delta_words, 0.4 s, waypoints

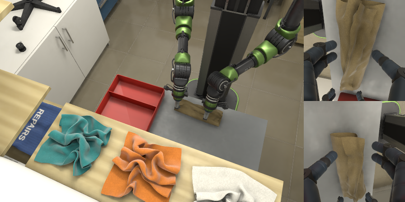R 76 1114 608, 12 98 15, 36 -18 91, 61, tips 0 -40 145, 12 39 147, -12 39 146. L 212 1109 538, 3 99 16, -38 16 -91, 62, tips 0 40 145, 12 -39 147, -12 -39 147. Base. Camera 1183, -7 88 48, 100 8 0

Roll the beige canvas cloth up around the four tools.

R right 1 down 25 away 5 tipaway 2 open 1t500500500m500500500 L down 21 away 4 tipaway 2 tipright 1 open 1t500499500i500500500m500499500 B500500500
